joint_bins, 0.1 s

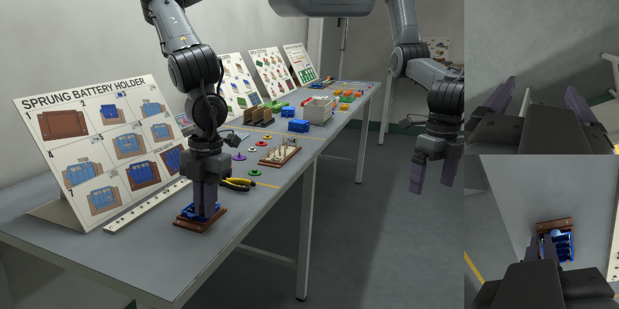R joints 29 68 -54 76 -61 -17 139, 396 -553 41, 4 -6 -100, -78 -62 0, 12. L joints 26 -10 -24 61 -43 -87 69, 495 -18 38, 0 0 -100, 0 -100 0, 94. Torso joints 533. Base. Camera 1026 -761 400, -86 37 -34, 40 92 -1

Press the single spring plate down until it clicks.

126 129 128 132 131 125 129 33 129 128 128 127 128 128 128 255 128 128 128 128
